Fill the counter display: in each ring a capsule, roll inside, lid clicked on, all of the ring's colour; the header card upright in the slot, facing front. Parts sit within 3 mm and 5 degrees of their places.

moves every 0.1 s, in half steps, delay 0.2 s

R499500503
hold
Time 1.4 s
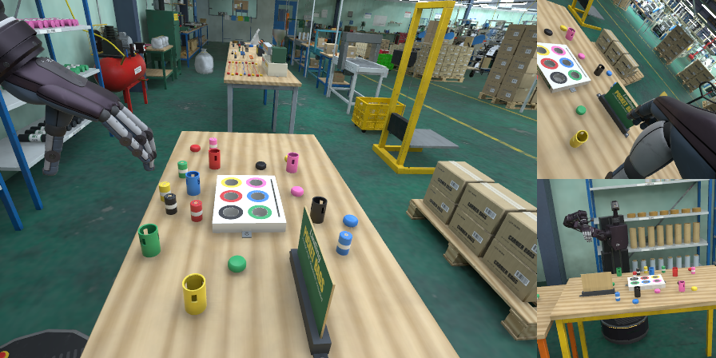C529 R454542327500600500592500540081t513490603i518589604m503590605r489590602l476588586e384515273

Ri501500500r500491501l500498501
Rm501500500r500464495l502480506
Ri502500500m502500500r502446473l505455497
Rr502456456l506448473
Rl504466460
hold
Rl500500488
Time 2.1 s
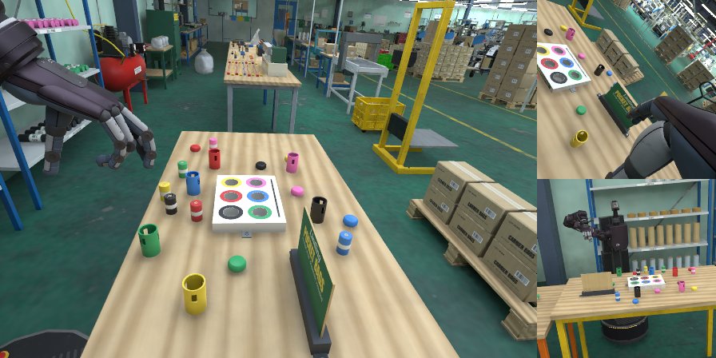C529 R453542327500600500592500540081t513490603i520589604m505590605r491534569l482535574e384515273

Rr500500498l501500498
Rr500500498l501500498 B502503497
B507509489
Rr500500498 B515518478
Rl500500499 B523528467
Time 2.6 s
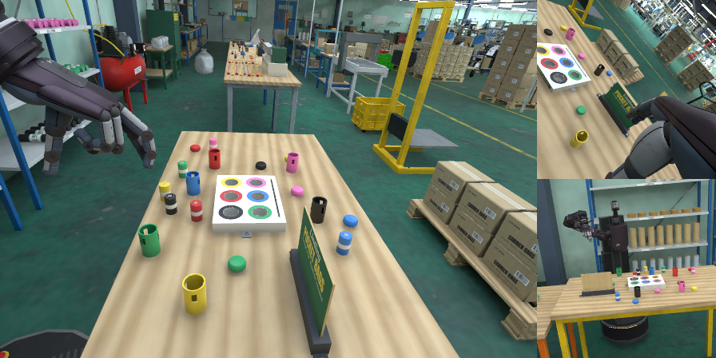C529 R453542326500600500592500539081t513489603i520589604m505590605r491533558l483532552e384515274

B530536458
Rr500501499 B536541450
B540545445
B543549440
B544550439
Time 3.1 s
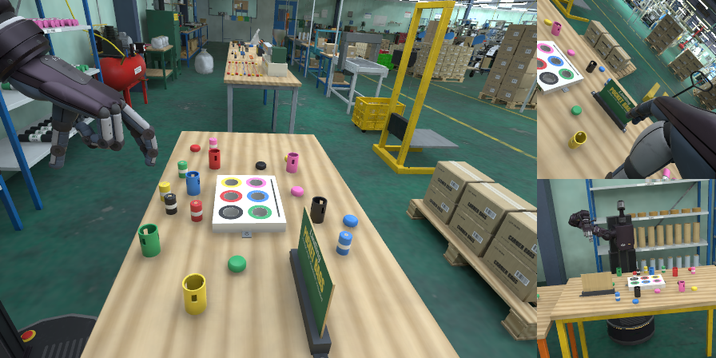C529 R454542330500600500597500525081t513489603i520589604m505590605r491533556l482532550e377515289

B544549440
B541546443
B538543448
B532537455
B526531463
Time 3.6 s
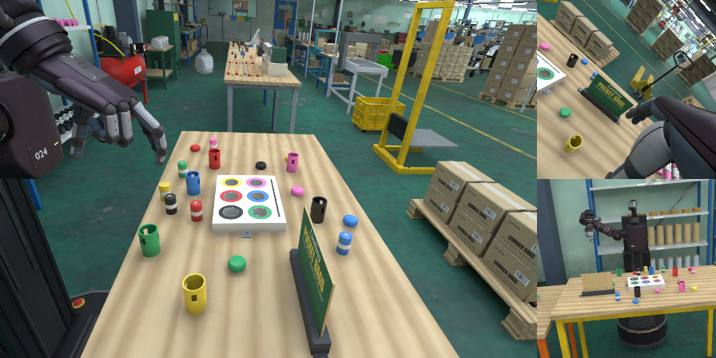C529 R457542334500600500600500503081t513489603i520589604m505590605r492534556l482532550e372516310

B519523472
B511513483
hold
hold
hold
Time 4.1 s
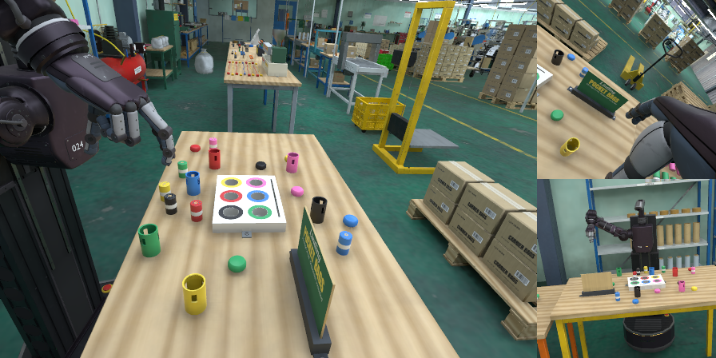C529 R458542335500600500600500493081t513489603i520589604m505590605r492534556l482532550e371516319

hold
hold
hold
hold
hold
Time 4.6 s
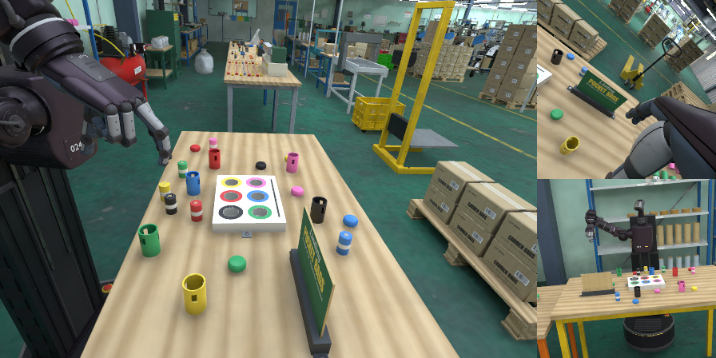C529 R458542335500600500600500493081t513489603i520589604m505590605r492534556l482532550e371515319

hold
R499502498500502500500
R494506487502504499500
R488514470502508499500e483520488
R484522457504514498500e476526487
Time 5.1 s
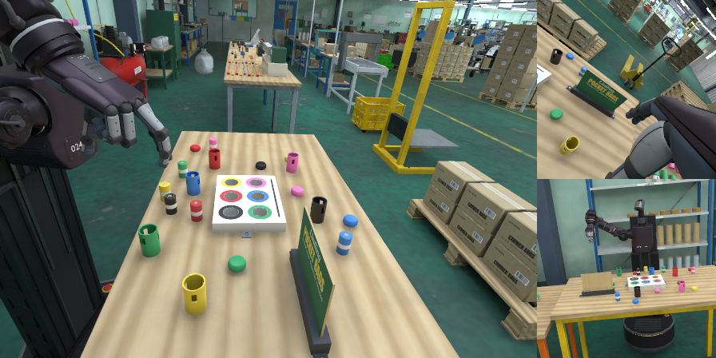C529 R457543333500600501600500491081t513489603i520589604m505590605r492534556l482532550e371517318

R481534451505516497500e474540482
R480544448506518499500e473550480
R482556449507518501500e476558478
R486568456509516500500e483566477
R494578469509512500500e492574477
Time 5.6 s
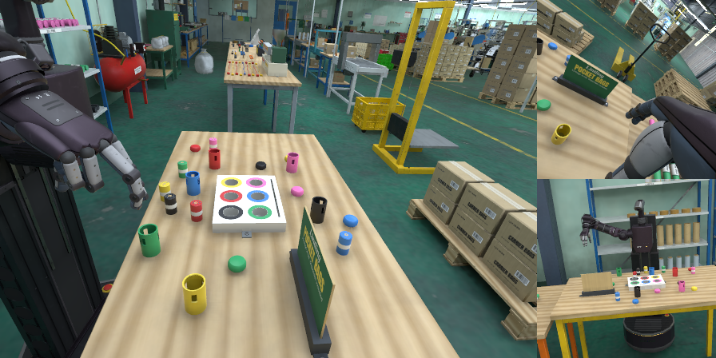C529 R452553320502600506597500477081t513489603i520589604m505590605r492534556l482532550e365528314

R506582484510508502500e504576480
R517584503508504503500e519574484
R530582521506498504500e529570486
R538574537502494504500e541560489
R545564549499490503500e551554496
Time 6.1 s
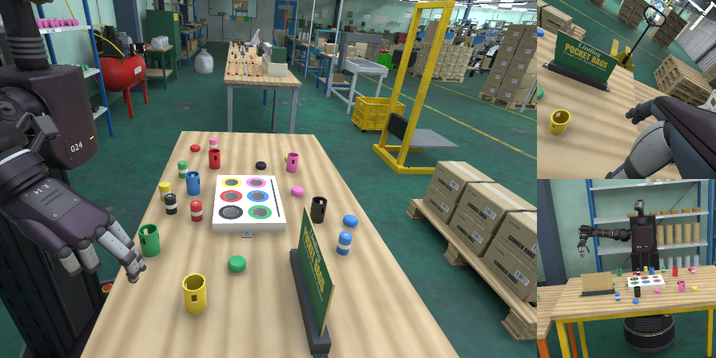C529 R454574317501599515596503472081t513489603i520589604m505590605r492534556l482532550e367547309

R549550556496488500500
R548538559491486500500
R546526560489484501500
R540516556488486499500e555516509
R535510550488488497500e540480505
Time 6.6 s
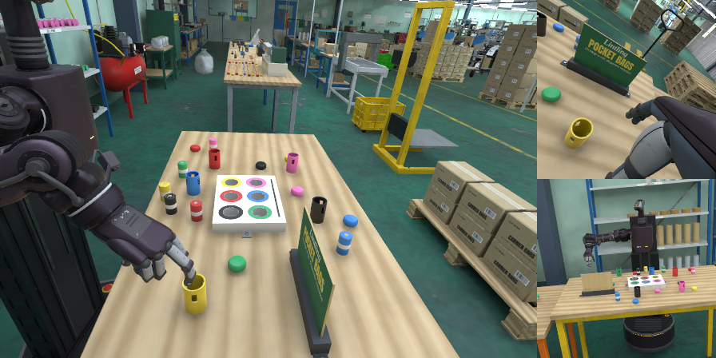C529 R467587331499599510598503483081t513489603i520589604m505590605r492534556l482532550e383562310

R526504541488490497500
R519502531490490498500
R512502521493494499500e513480500
R508498512e503464496
hold
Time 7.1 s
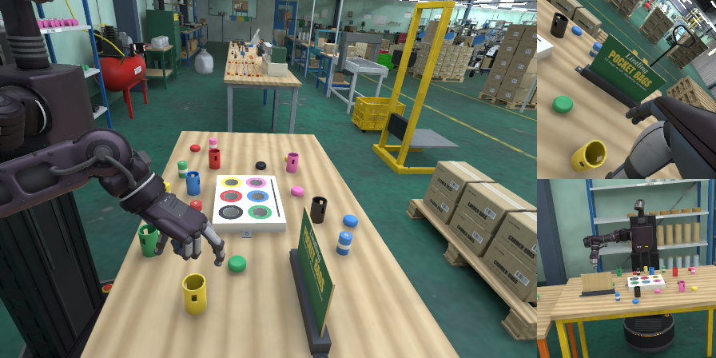C529 R474589340500600500600500492081t513489603i520589604m505590605r492534556l482532550e392559311

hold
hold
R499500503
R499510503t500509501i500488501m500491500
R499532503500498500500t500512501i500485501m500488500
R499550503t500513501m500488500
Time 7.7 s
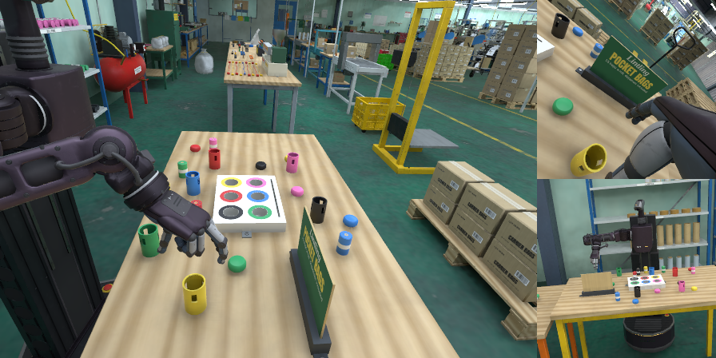C529 R474589341500600500600500492081t513490603i520589604m505589605r492534556l482532550e392556311

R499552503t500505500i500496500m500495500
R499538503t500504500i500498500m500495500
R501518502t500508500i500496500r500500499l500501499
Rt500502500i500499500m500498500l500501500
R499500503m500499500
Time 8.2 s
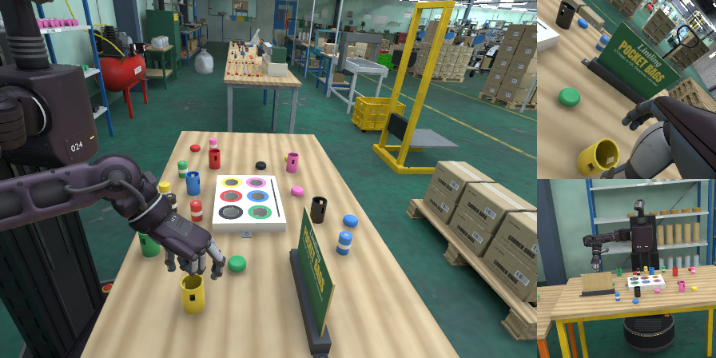C529 R474600341500600500600500493059t513503605i520574605m505576605r492534556l482532550e391559311

Rt500498500
R489498505500506500500
R463498511499520498500
R439498516499532498500
R432498519500536500500
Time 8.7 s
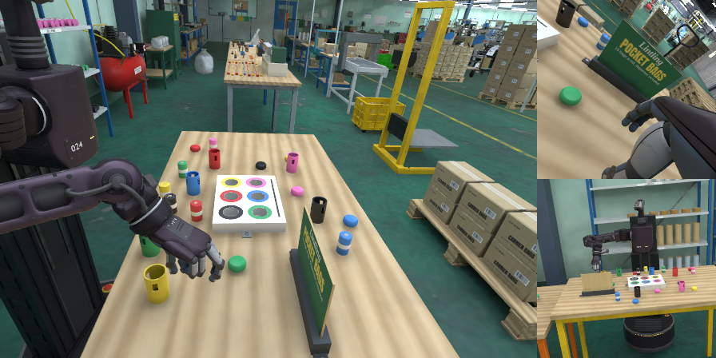C529 R473600341500600500599500489056t513505605i520573605m505574605r492534555l482533550e389558310

R446498517500530500500
R471500509
R493500503501504502500
hold
hold
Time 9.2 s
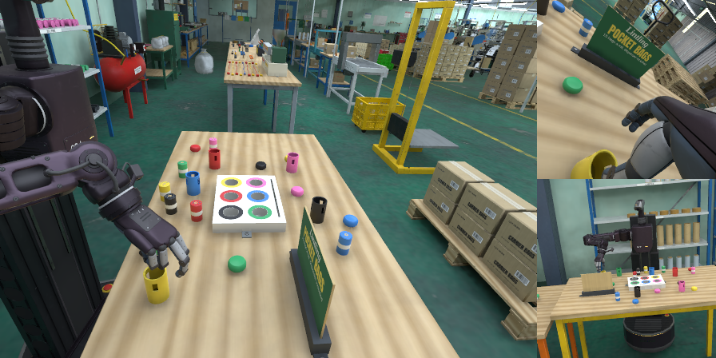C529 R460600344501600500594499467056t513505605i520573605m505574605r492534555l482533550e384558309

hold
hold
R500498504
hold
hold
R499500503
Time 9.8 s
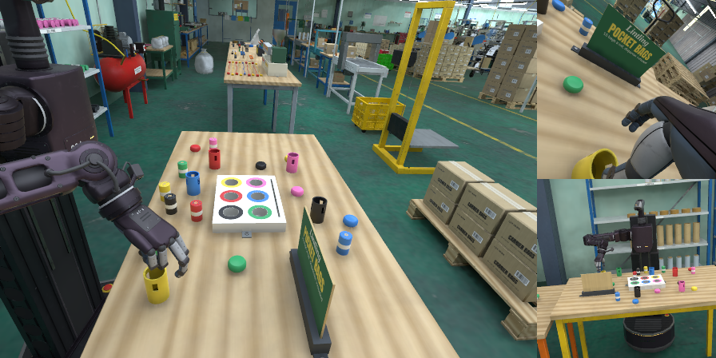C529 R460600344500600500594500467056t513505605i520573605m505574605r492534555l482533550e384558310

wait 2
R493498503498512501500
R486500507498524501500
R485500510500526500500
R486500507500524500500e507460501
R486498504500522500500e509446505
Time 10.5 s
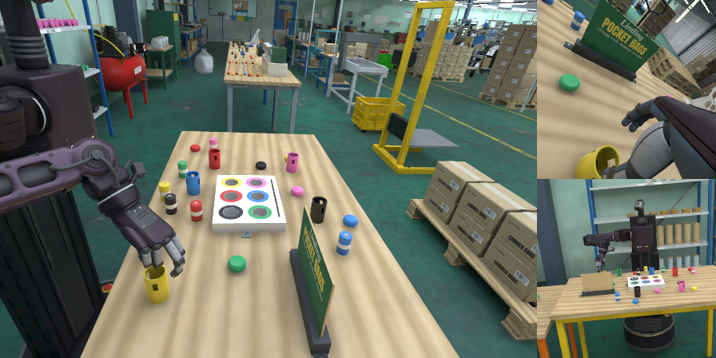C529 R458600345500600500589500455056t513505605i520573605m505574605r492534555l482533550e386557310

R486500502498518501500e510438506
R491500500498512501500e504452505
hold
hold
hold
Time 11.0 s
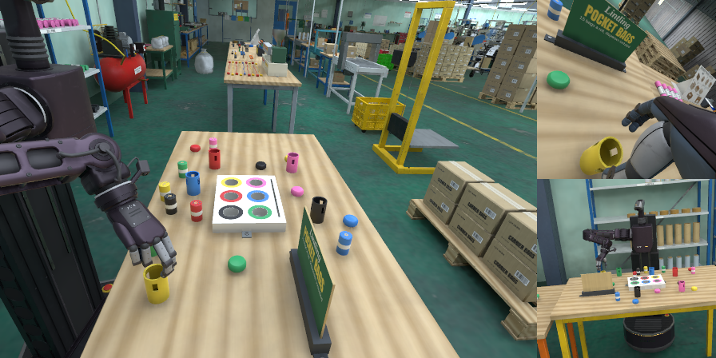C529 R455600346501600500583499444056t513505605i520573605m505574605r492534555l482533550e388545311

R499518503t500504500i500496500m500495500
R500534500
R500538500t500505500i500496500m500495500
R500528500t500504500i500495500m500495500
R499514503t500504500m500495500
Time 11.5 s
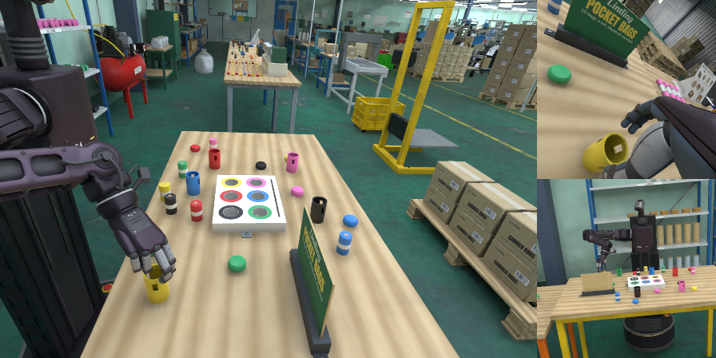C529 R455605345500600500583500444048t513509605i520569605m505569605r492534555l482533550e389547311

R499504503t500504500i500495500m500495500
Rt500504500i500495500m500495500
Rt500504500i500495500m500495500
Rt500504500i500494500m500495500
R500494504t500501500i500499500m500499500
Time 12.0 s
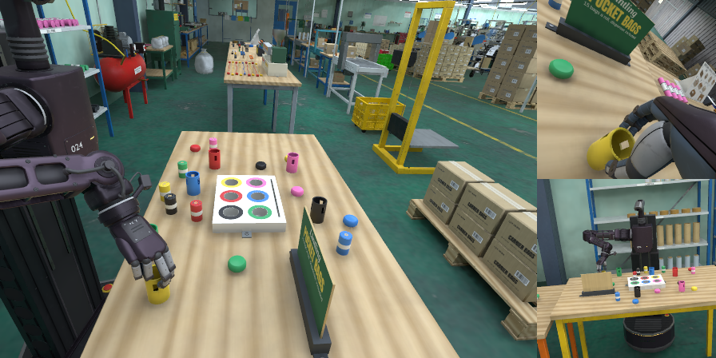C529 R455607345500600500583500444037t513513605i520562606m505562606r492534555l482533550e390547311

R503474516500498500500t500508499i500497499m500497499l500500499
R509454533500494500500t501515497i499494498m500495498r500500497l500500498
R516454566500488500500t501518496i499492498m500493497
R522466594500482500500l501500498e574450534
R526474605500478500500t501517496i499490498m500491497r500500498l501501498e584444546
R526478605500478500500t501517497m500491498r500500498e580436557
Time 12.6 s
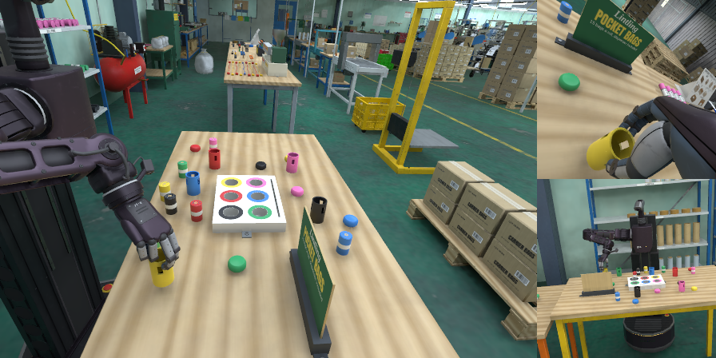C529 R458599355500600500586500449034t513515604i520562605m505561605r492534553l482533548e399540315

R523480604500480500500r500500498l500500498e577440565
R522480602500480500500e568438574
R523478604502480499500r500500498l500500498e563446576
R523478604501480502500e557462575
R525480603501480502500e552474573
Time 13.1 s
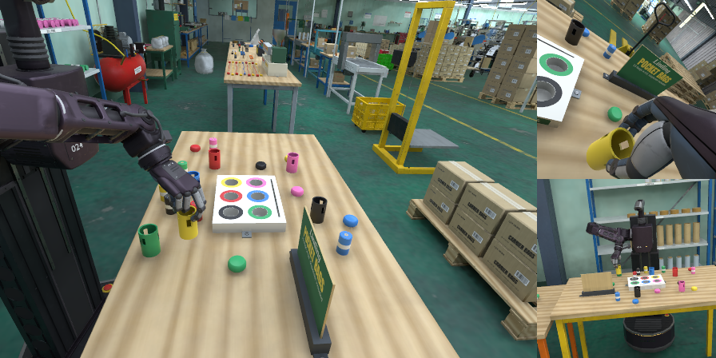C529 R464594382500600499594500466034t513515605i520561605m505560605r492534550l482534546e419524334

R524484602502480499500r500501498l500501498e548482573
R523492604502478499500e547490575
R524500606500478500500e546500578
R525508603500480500500e544508579
R525512603502480499500e540512579
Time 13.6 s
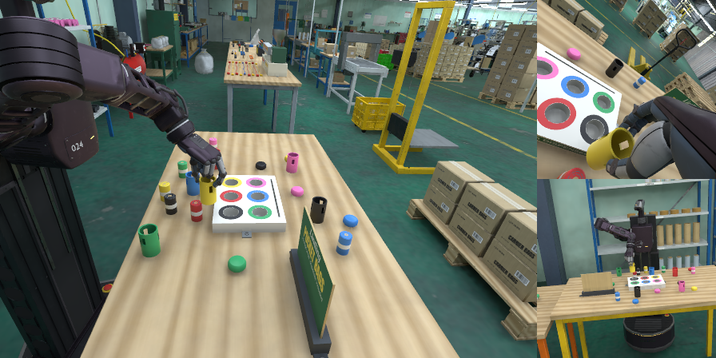C529 R471590409499600500599501484034t513515605i520561605m505560605r492535548l482535543e433519354

R523512604501478497500t502518496r500501500
R522514602501478497500
R521518601502480499500
R521522592502482499500
R513514556
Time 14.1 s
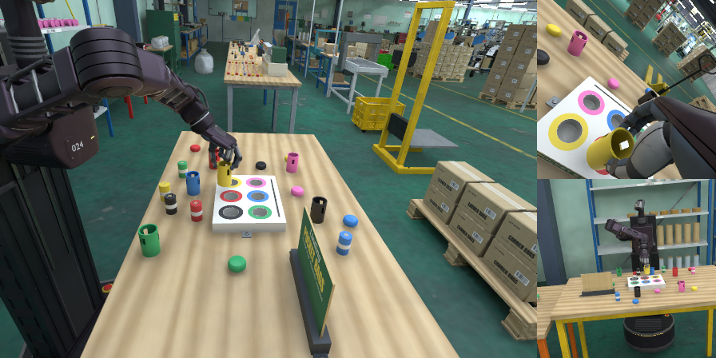C529 R477594436500600500600500503034t513515605i520561605m505560605r492535547l482535543e442525375

R503506521
hold
hold
hold
hold
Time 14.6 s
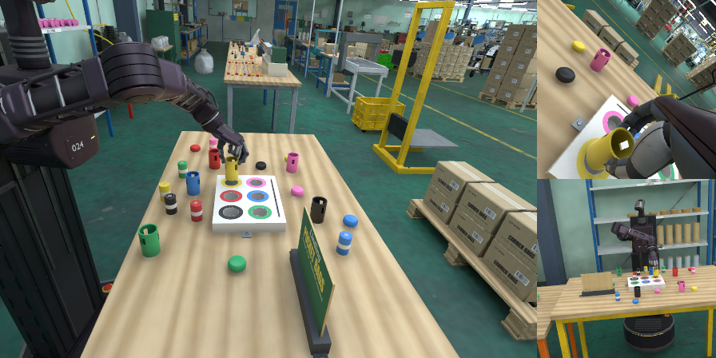C529 R480597446500600500600500509034t513515605i520561605m505560605r492535547l482535543e444528381

R499498498
hold
hold
hold
R497512499
R498522496
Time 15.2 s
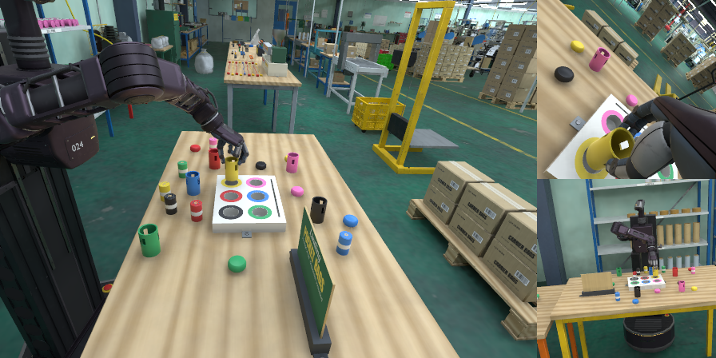C529 R480596445500600500600500509034t513515605i520561605m505560605r492535547l482535543e444527381

R498526496
R497524499
R498528501
R499532503
R499524503
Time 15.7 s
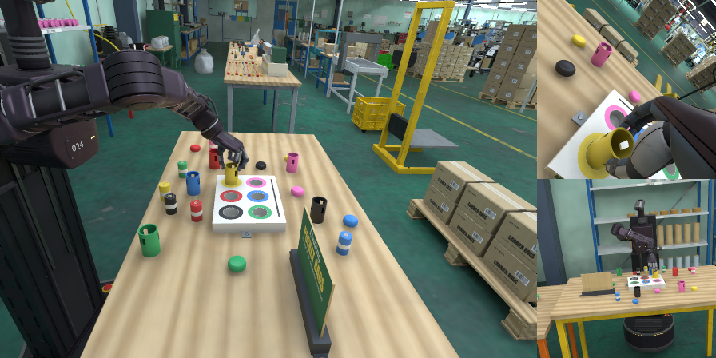C529 R480602444500600500600500509034t513515605i520561605m505560605r492535547l482535543e445532380

hold
hold
Rt500513498i499493499m500494498
R498502501t500504500i500498500m500498500
Rt500499500i500501500m500501500
